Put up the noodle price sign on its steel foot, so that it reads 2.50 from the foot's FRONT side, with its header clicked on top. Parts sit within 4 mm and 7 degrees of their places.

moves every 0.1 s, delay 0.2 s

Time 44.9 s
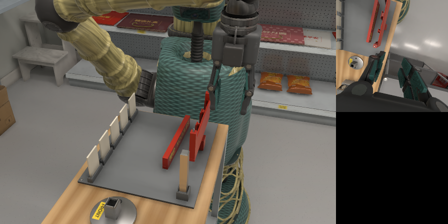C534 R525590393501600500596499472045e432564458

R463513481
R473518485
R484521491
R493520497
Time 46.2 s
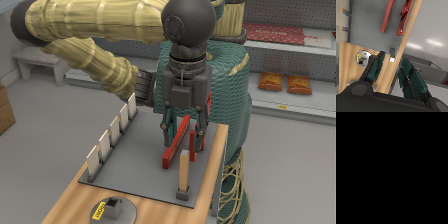C534 R505603383501600500596499472045e415573457

R500529500
R500525500
R500517500
R501508500
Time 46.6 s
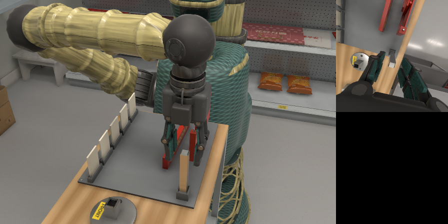C534 R506614383501600500596499472045e412576455

hold
hold
R500500501500500500460
R500500501500500500460
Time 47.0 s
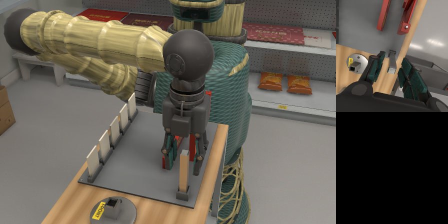C534 R506618383501600500596499472045e411578454

R500500500500500500460
R500500500500500500476
R501500500
hold
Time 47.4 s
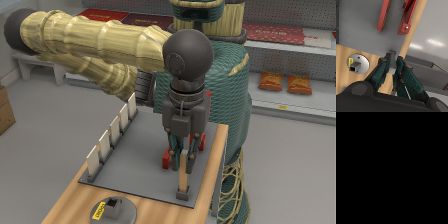C534 R505618383501600500596499472015e411578454

R500498500
R500492500
R500484500
R500473500e509489506
R499464499
R494458498
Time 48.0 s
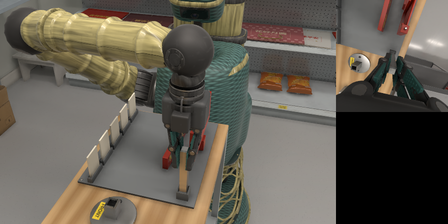C534 R505615383501600500596499472015e411577455

R488459496
R479468493
R472480490
R464497487
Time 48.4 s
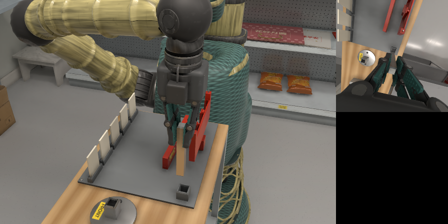C534 R503598382501600500596499472015e415572457

R459509486
R457517485
R458519485500500501500
R463519487
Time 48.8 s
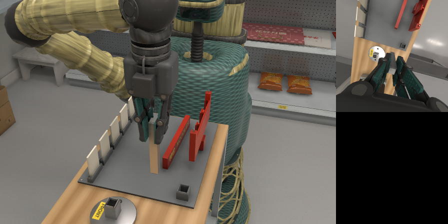C534 R488596377501600500596499472015e409575459

R470516490
R479511493
R486507495
R493503498
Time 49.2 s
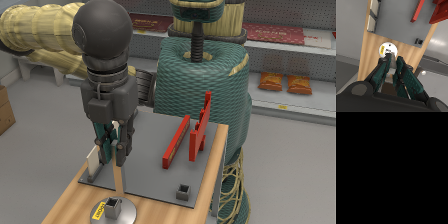C534 R472603371500600500596500472015e400581460

hold
hold
hold
hold
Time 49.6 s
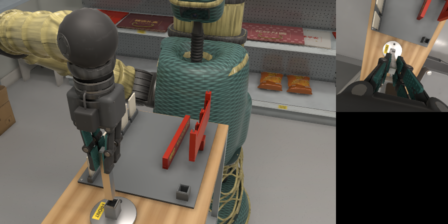C534 R468606370500600500596500472015e397583460

hold
R501504500
R501509500
R500512500
R500513500
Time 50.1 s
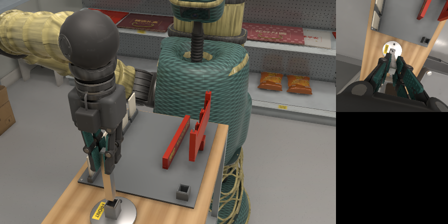C534 R468607370500600500596500472015e397583460

R501519500
R501523500
R500519500e494505501
R500511500e496502502
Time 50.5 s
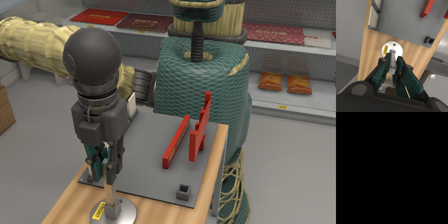C534 R468614370500600500596500472015e395585459

R500504500
hold
hold
R500500500
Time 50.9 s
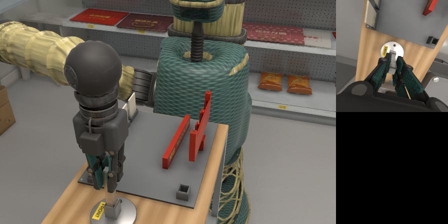C534 R468618370500600500596500472015e393587460

hold
hold
hold
R501500500500500500530
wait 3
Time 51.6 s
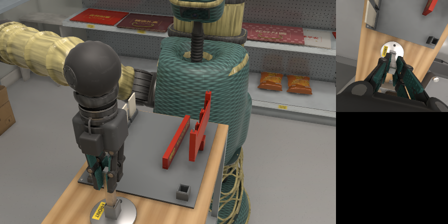C534 R468618370501600500596499472020e393587460

hold
hold
R500497500
R500489500
R502480502
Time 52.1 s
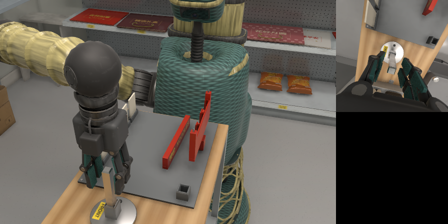C534 R468618370500600500596500472045e393587460

R507471507
R514471514
R524478526
R533488535
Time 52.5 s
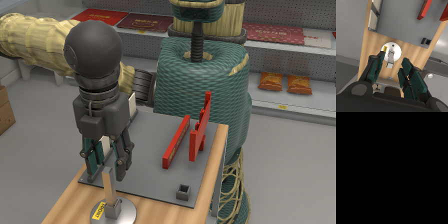C534 R470609372501600500596499472045e396584460

R537496540
R539500541
R539502542
R540503542
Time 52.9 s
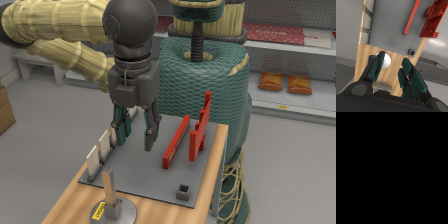C534 R484604387500600499596500472045e398578465

R540503542
R539504542e511485509
R538508541e512486509
R536515539e511489506
